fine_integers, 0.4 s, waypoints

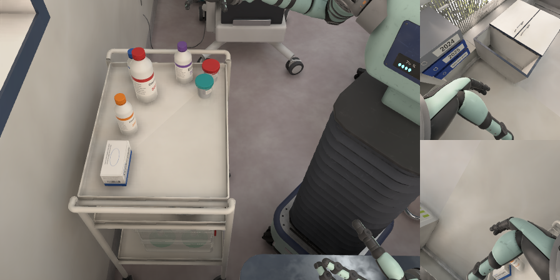R 239 -528 1125, 83 54 13, 55 -84 0, 81, tips 13 -10 103, 18 88 104, 3 89 105. L 566 87 1211, -4 -98 17, -96 -1 -29, 81, tips 13 10 103, 18 -89 104, 3 -89 105. Camera 820 82 1711, -40 -41 -82, -72 70 0
23858,-52787,112451,-17552,-5239,-19970,8060,1265,-985,10347,1782,8837,10450,339,8892,10525,56596,8668,121068,9115,-12902,14929,8060,1270,1026,10333,1783,-8897,10429,341,-8945,10527

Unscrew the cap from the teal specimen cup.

23494,-52154,108867,-21558,-7853,-17607,7379,1279,-388,10441,1775,8308,10543,343,8422,10524,56539,8662,121213,9128,-12910,14938,8060,1268,1025,10334,1784,-8896,10429,341,-8945,10527
